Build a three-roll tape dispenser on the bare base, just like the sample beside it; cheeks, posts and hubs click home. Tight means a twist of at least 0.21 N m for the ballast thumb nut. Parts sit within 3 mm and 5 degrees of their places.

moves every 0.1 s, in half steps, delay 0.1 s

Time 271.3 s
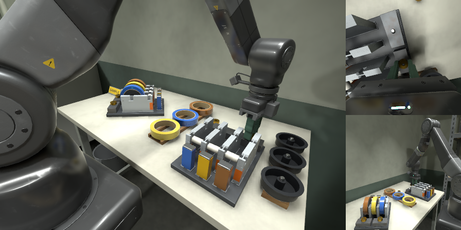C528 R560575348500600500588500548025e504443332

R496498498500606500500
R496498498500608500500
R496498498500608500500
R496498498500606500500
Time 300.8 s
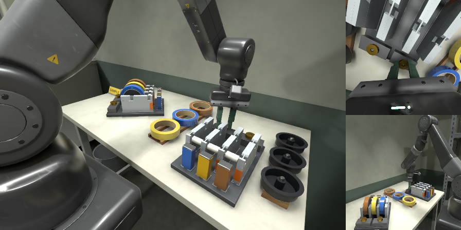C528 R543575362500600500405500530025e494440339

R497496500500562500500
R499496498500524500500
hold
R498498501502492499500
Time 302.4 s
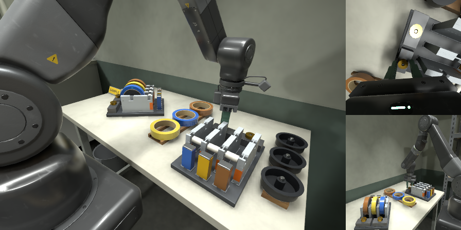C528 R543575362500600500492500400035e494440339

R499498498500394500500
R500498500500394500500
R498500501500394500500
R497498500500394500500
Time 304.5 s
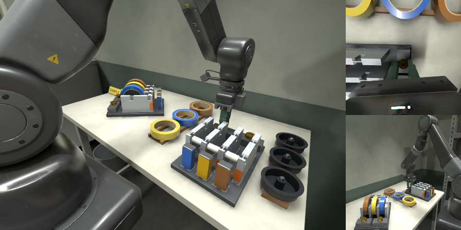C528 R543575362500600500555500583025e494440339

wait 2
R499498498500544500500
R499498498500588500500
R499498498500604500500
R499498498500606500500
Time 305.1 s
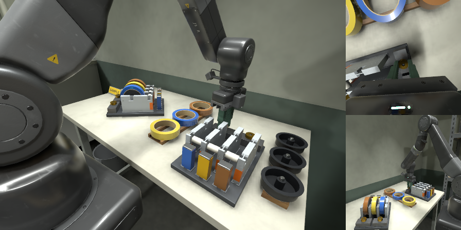C528 R543575362500600500589500546025e494440339

R499498498500606500500
R499498498500606500500
R499498498500606500500
R499498498500606500500
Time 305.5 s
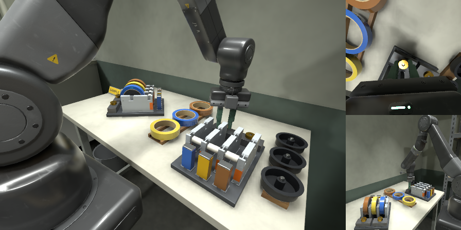C528 R543575362500600500595500470025e494441339

R499498498500606500500
R499498498500606500500
R499498498500606500500
R499498498500606500500
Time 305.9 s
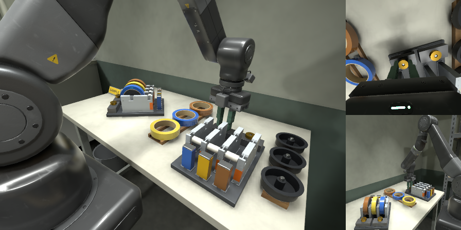C528 R543575362500600500546500411025e494441339

R499496498500606500500
R499496498500606500500
R499496498500606500500
R499496498500606500500
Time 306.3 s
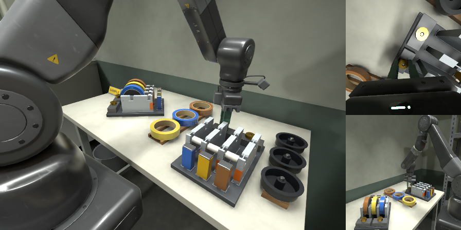C528 R543575362500600500470500405025e494441339

R499496498500606500500
R499496498500606500500
R499496498500606500500
R499496498500606500500
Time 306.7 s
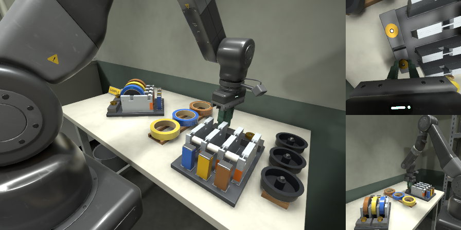C528 R543575362500600500411500454025e494441339

R499496498500606500500
R499496498500606500500
R499496498500606500500
R499496498500598500510
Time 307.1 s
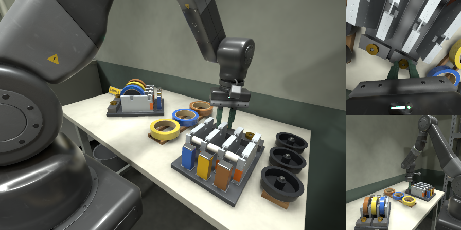C528 R543575362500600500405500530025e494441340

R499496498500562500500
R499496498500524500500
hold
hold
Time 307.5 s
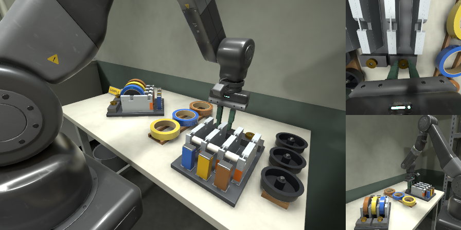C528 R543575362500600500417500555035e494440339

hold
R497500500500492500500
R497500500500456500500
R497498500500418500500
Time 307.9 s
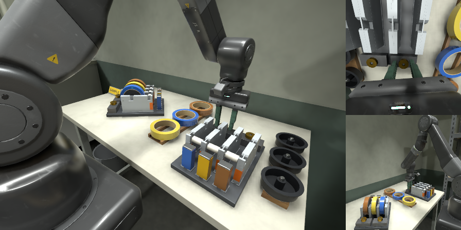C528 R543575362500600500410500544035e494440339

R497498500500398500500
R499498498500394500500
R499498498500394500500
R499498498500394500500
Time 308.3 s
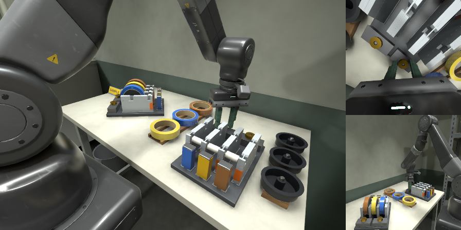C528 R543575362500600500405500469035e494440339

R497498500500394500500
R497500500500394500500
R499500498500394500500
R499498498500394500500
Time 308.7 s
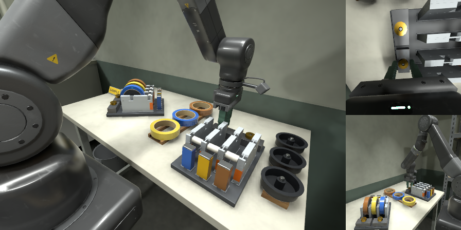C528 R543575362500600500455500411035e494440339

R499498498500394500500
R497498500500394500500
R497498500500394500500
R497498500500394500500
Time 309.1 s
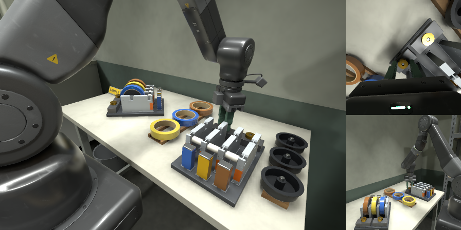C528 R543575362500600500531500405035e494440339

R499498498500394500500
R499500498500394500500
R500500500500396500500
R500498500500396500500
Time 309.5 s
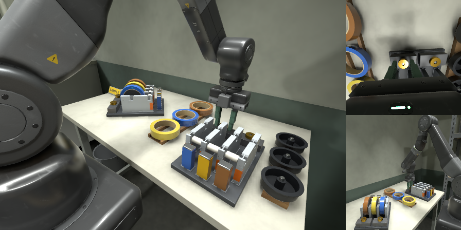C528 R543575362500600500589500455035e494440339

R499498498500394500500
R497498500500394500500
R497498500502394499500
R497498500502394499500
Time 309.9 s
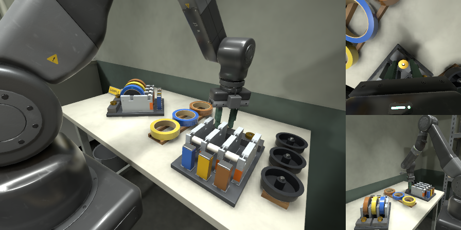C528 R543575362500600500595500531035e494440339

R499498498500394500500
R499498498499400498500
R499500498499438498500
R497500500500478500500
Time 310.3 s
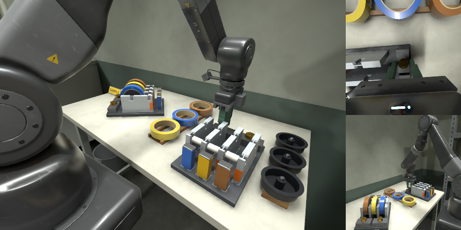C528 R543575362500600500557500582035e494440339

hold
R499498498500500500465
hold
hold
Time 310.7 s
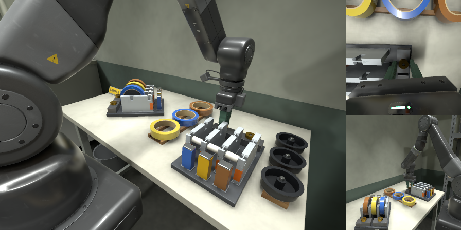C528 R543575362500600500555500583029e494440339

hold
hold
hold
R497498500500544500500
R497498500500588500500
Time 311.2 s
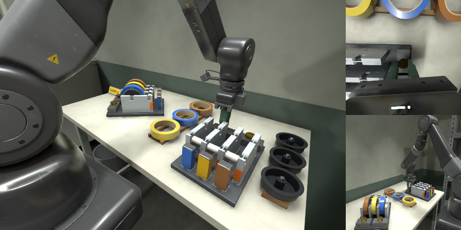C528 R543575362500600500565500576025e494440339

R497498500500604500500
R497498500500604500500
R499498498500606500500
R499498498500606500500
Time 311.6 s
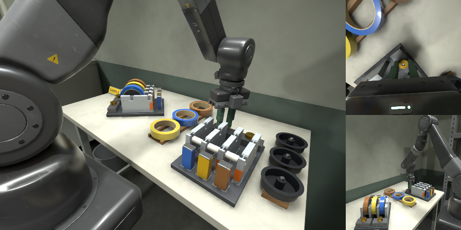C528 R543575362500600500600500509025e494440339

R499498498500606500500
R499498498500606500500
R499498498500606500500
R499498498500606500500
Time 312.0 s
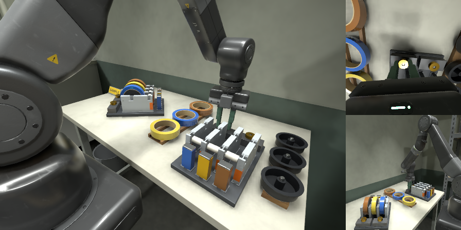C528 R543575362500600500577500436025e494440339

R499498498500606500500
R499498498500606500500
R499498498500606500500
R499498498500606500500
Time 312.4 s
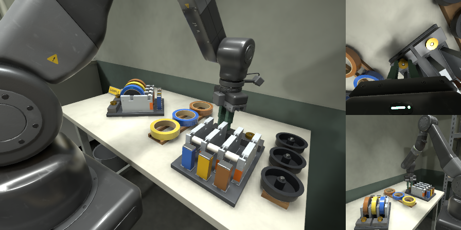C528 R543575362500600500509500400025e494440339

R499498498500606500500
R499498498500606500500
R499498498500606500500
R499498498500602500500
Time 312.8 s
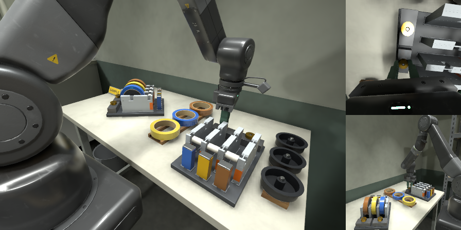C528 R543575362500600500436500423025e494441339

R499496498500578500500
R499496498500554500500
R499496498500542500500
R499496498500538500500
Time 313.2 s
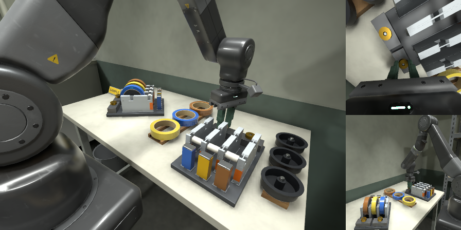C528 R543575362500600500409500460025e494441339

R499496498500538500500
R499496498500538500500
R499496498500526500500
hold
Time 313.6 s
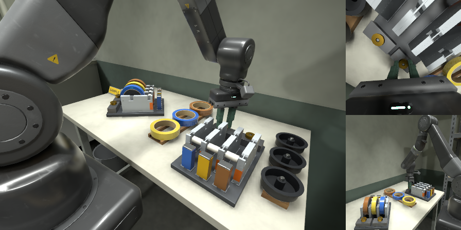C528 R543575362500600500402500481025e494441339

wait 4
R499494498
hold
hold
R499494498500512500500
R499494498500520500500
